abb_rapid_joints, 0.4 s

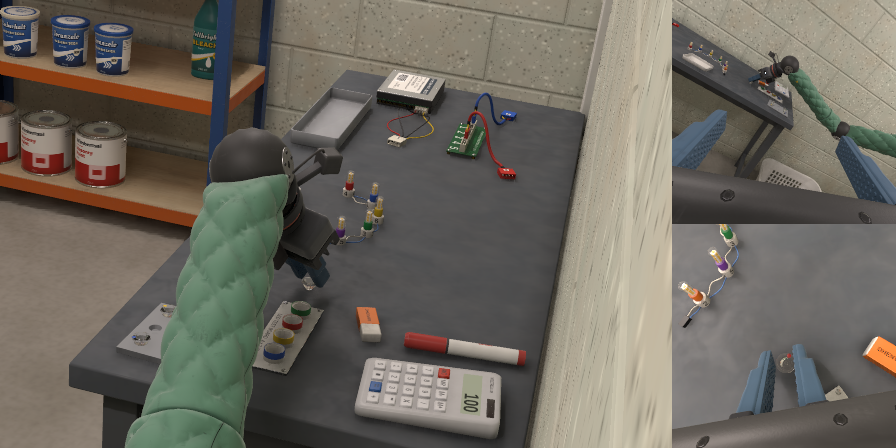R joints 40 45 -20 85 -148 79 31, 944 -608 26, 56 -23 -79, -38 -92 0, 19. L joints 52 32 -38 90 -55 61 -40, 858 59 214, -2 -100 -7, -94 0 33, 110. Torso joints 582. Camera -224 -877 641, 89 19 -42, 25 -96 11
T_ROB_R: MoveAbsJ [40.2,45.3,-19.9,84.8,-148.2,79.3,31.4], vmax, fine, tool0;
T_ROB_R: g_MoveTo 19.4;
T_ROB_L: MoveAbsJ [52.0,32.0,-37.9,90.4,-55.1,61.5,-39.5], vmax, fine, tool0;
T_ROB_L: g_MoveTo 110.0;
Set_torso [581.7];

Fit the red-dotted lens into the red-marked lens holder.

T_ROB_R: MoveAbsJ [41.0,45.5,-19.9,85.1,-147.8,80.3,31.3], vmax, fine, tool0;
T_ROB_R: g_MoveTo 15.4;
